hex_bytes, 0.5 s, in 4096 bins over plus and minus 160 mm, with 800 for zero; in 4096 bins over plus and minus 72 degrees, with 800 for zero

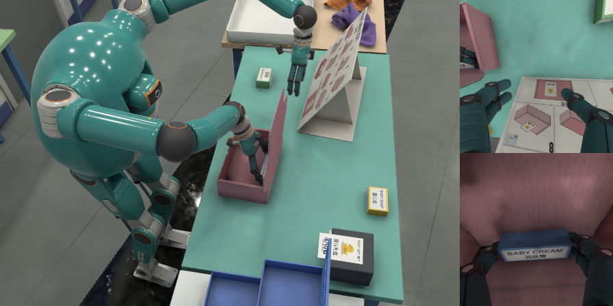R 47 1105 921, 40 91 -11, 28 -1 96, 102, tips 0 -62 146, 12 56 147, -12 57 147. L 169 987 1175, -6 99 -16, 37 17 91, 80, tips 0 49 145, 12 -48 147, -12 -48 147. Base. Camera 1139, -5 75 66, 100 6 0

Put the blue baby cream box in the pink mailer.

7F580882C8008008004EB8008008008008008008008008008008008008008008005E6800800800800800800800800800800800800
